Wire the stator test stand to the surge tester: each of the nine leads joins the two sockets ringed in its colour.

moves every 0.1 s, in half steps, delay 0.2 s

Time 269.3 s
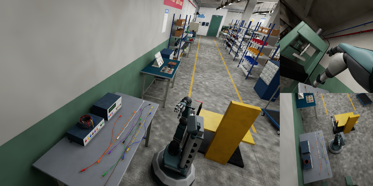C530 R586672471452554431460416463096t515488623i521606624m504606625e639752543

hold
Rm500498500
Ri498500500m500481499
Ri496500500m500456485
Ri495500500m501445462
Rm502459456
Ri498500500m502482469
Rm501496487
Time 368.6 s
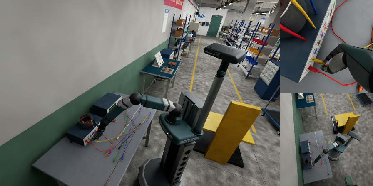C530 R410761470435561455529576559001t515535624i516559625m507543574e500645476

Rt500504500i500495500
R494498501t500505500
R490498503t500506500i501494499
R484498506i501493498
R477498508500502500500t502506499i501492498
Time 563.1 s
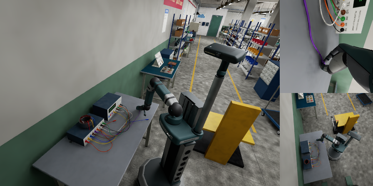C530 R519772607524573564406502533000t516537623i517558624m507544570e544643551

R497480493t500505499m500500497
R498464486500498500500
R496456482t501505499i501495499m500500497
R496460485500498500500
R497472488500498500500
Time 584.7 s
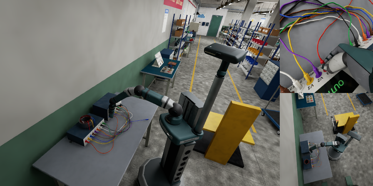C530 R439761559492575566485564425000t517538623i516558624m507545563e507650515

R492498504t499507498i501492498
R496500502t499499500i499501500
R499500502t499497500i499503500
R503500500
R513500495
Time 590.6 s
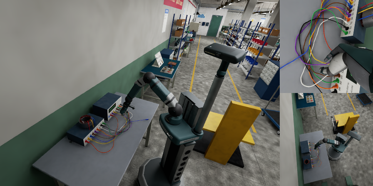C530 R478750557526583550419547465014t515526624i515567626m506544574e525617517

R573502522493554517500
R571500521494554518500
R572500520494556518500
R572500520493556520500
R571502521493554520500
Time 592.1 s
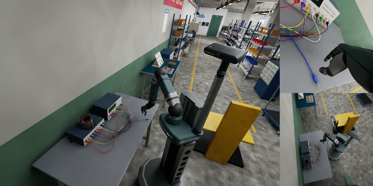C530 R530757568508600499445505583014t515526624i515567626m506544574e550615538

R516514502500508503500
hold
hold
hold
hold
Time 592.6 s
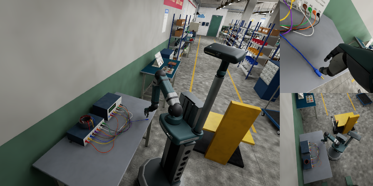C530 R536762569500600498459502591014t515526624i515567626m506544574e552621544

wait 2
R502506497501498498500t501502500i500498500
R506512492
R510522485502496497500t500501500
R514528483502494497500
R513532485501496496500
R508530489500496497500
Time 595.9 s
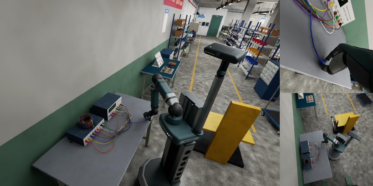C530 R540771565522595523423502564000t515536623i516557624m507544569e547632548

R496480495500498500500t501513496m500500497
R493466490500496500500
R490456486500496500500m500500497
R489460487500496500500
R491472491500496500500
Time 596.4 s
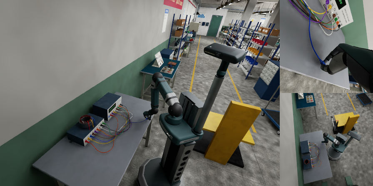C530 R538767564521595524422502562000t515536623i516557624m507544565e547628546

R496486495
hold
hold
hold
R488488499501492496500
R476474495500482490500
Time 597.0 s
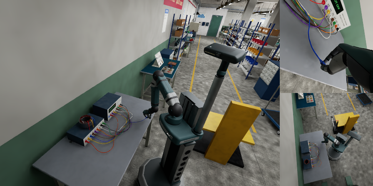C530 R537761562521595524421502561000t515536623i516557624m507544563e547622542

R455460490502468484500
R436454486502456480500
R420462485502450477500
R411474483502448477500
R408488481502448477500
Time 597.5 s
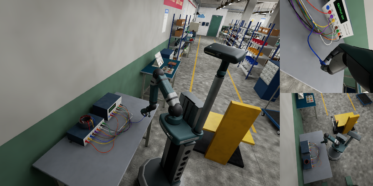C530 R529754561525592530410510543000t514536623i516557624m507544563e545614533

R405496479504446478500t503513496m500501499
R403502477505446479500
R401502476505446479500
R399502477504446481500
R397502476504446481500
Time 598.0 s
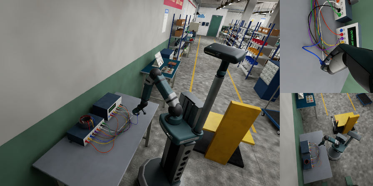C530 R507751557525586545404529499000t514536624i516557624m507545562e536611522

R397502476504446481500
R395500474507446480500
R394500476506446482500
R394502476506446482500
R392504479506446482500
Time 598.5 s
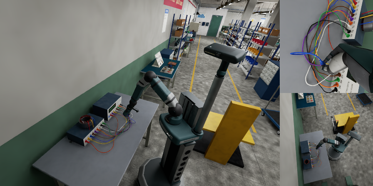C530 R481751552516579559422547458000t515536624i516557624m507545562e525615515

R394508480506448482500
R403518487504452483500
R415528496505458486500
R433536504503470490500
R451538507502480494500
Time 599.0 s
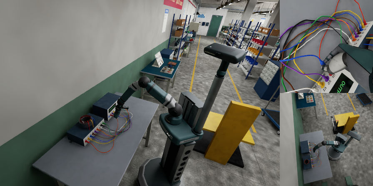C530 R454753548499575566457560432000t515536624i516557624m507545562e514627510

R468530507502488497500
R482520504
R493510503
R497504500t504513495i502488496
hold
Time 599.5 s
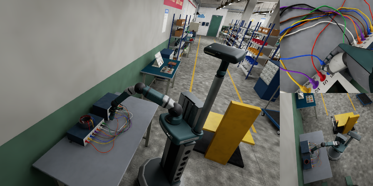C530 R442761549492574567473563427000t515536624i516557624m507545562e508641511

hold
hold
hold
hold
R497500500498500496500
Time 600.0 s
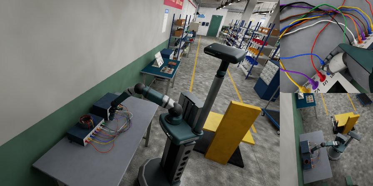C530 R441761549492574567473563427000t516536623i516558624m507545562e508642511

R492500501497500493500
R488500503
R489500505
R489500505
R489500505
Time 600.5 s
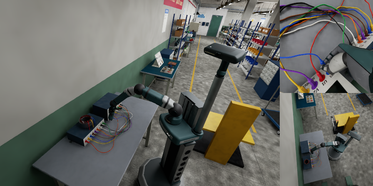C530 R440761549494575566475563426000t516536623i516558624m507545562e507644511

R487500505
R489500505
hold
R496498502t501512496i502487495
hold
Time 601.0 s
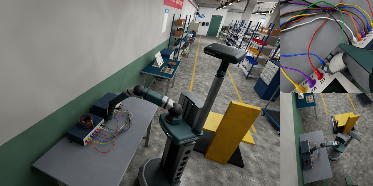C530 R437762550494575566475563426000t516536623i516558624m507545562e506647511

hold
R492500504t502520492i504479491m500500501
R488500506t502526488i505474487
R485500507t502527488i505473487
R484498508
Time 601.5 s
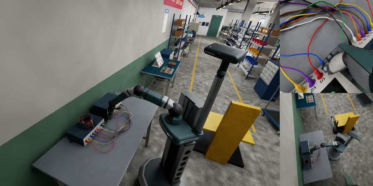C530 R437761551494575566475563426000t516536623i516557624m507545562e506647511

R488500506
R488498506500500500500t501521491i503480490
R491500506t500507498i501493498
R495500504t499499500i499501500
R499500502t499497500i499503500
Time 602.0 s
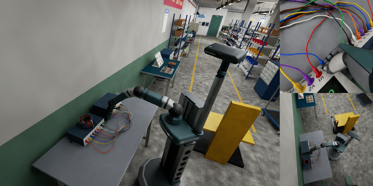C530 R435761551495575566475563426000t517536623i517557624m507545563e506649511

R503500500
R516500494
R527500490
R531498490t500499500m500500501
R530498492t498502501i499499501m499499511
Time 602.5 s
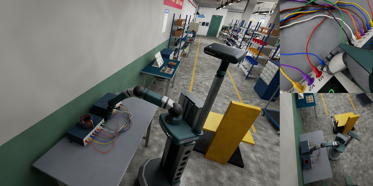C530 R436761551494575566475563426004t517533623i517560625m507545563e506648511

R521498495
R511498498i499497501
Rt499504500i500495500m500500503
Rt500505500i501494500
R499498502t500505500i501493500
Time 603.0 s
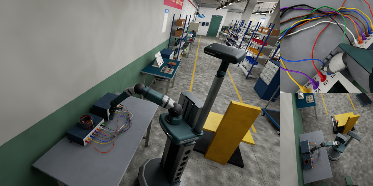C530 R442761549494575566475563426001t515535624i516559626m506544574e508642511

R498498503t500504500i501493499
R495498504t500505500i501495499
R491498506t500505500i500497499
R485498511t500505500
R478498514t500505500
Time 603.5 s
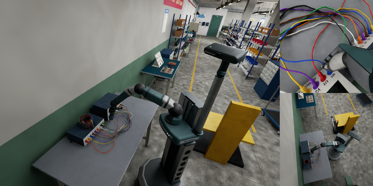C530 R442761549495575566475563426000t515541625i516556627m506544574e507642511

R474498516t499510495i502483494m500500498
R472498515t500523489i505471487m500500497
R472498515t501532483i507463481m500500497
R472500515i507465481m500500497
Rm500500497
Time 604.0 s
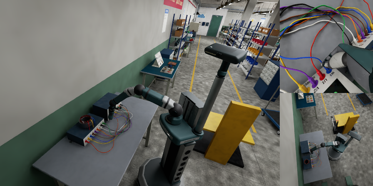C530 R440761550496576565476563426000t518545625i516553626m506544573e507646511

Rm500500497
Rm500500497
Rm500500497
Rm500500497
R485500514t499531484i506466481
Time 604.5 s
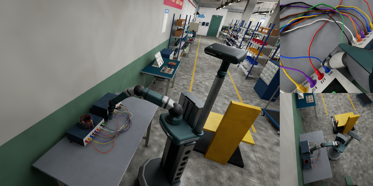C530 R438761550496575565476563426000t520545625i517552626m506544568e506647511

R492500511t498521490i504476488m500500501
R497498510t496501497i500495496m500500505
R500498507t495486500i498510500m500499507
R501498506t495483500i498511499m500500506
R502496501t496482501i499511500m500499503
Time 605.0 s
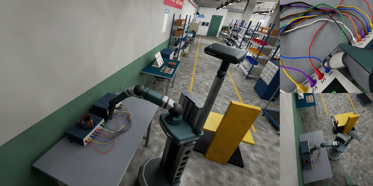C530 R439761550495575566476563426000t519545624i517554626m506544567e507646511

R502492494t499492500i499509499m500500502
R504482483500498500500t500499500i499507500
R513474475500496500500i499501500m500501501
R525464471i500498501
R537456472500498500500t500501500i500497501
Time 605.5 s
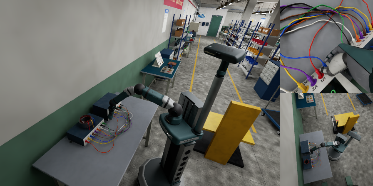C530 R439759549494575566475563426012t515528624i515567624m506543574e507642511

R553444474i500497500
R567436474t500493500i500506500
R581428477500502500500t500487500i500512500
R584424479500504500500
R584422482498504499500
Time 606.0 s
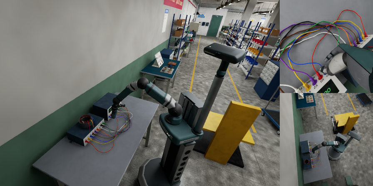C530 R450746542492575566477563426011t515528624i515566625m506544574e514625506

R583426483500504497500
R565442488498504499500
R545460493
R521482498
R507494500
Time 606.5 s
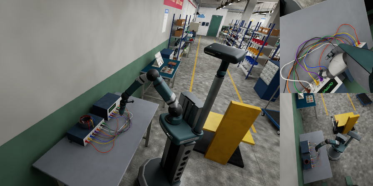C530 R471728537494575566474563427028t515517624i515577626m506544575e531604501

hold
hold
hold
hold
hold
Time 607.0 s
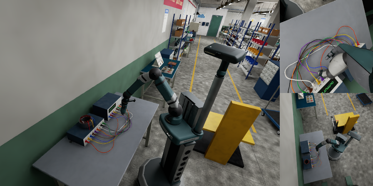C530 R473726537495575566474563427029t515517624i515577626m506544575e533601500

R500500500500500500500
hold
hold
hold
hold
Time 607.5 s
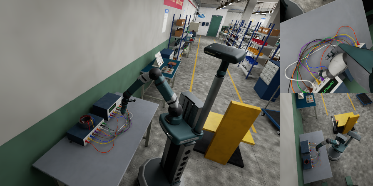C530 R473726537495575566474563427029t515517624i515577626m506544575e533601500

done
